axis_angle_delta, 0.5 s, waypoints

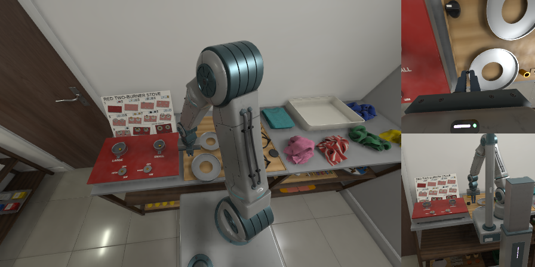R 385 166 109, 0 0 -100, -2 -100 0, 8. Base. Camera 0 144 760, 63 -6 -78, -9 -100 0

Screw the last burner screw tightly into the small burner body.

position: 3.0 14.4 1.9; rotation: 0.03 0.00 1.00 19.5; gripper: 0.0
base: 0.0 0.0 0.0
